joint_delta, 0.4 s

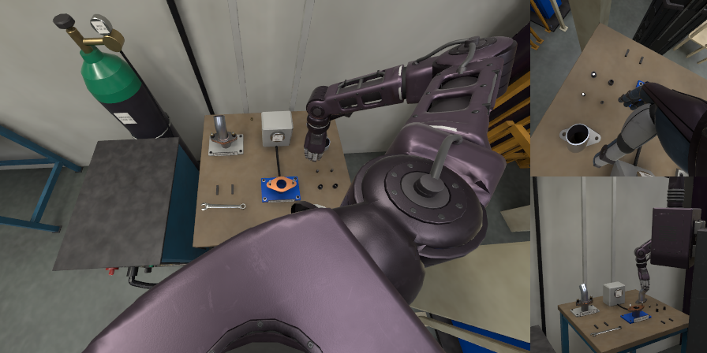R joints 79 77 -118 108 77 -64 -100, 321 -395 158, 29 -47 -84, -66 54 -53, 81, tips 12 -10 103, 18 88 105, 3 89 106, -10 90 102, -23 86 87. Torso joints 898. Base. Head -32 66. Camera 100 -36 735, 35 -21 -91, -53 -85 0

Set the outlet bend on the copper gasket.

R497503478473436525536500t500500501i500502500m500500500r500499500l499503498 B500500500 E501500
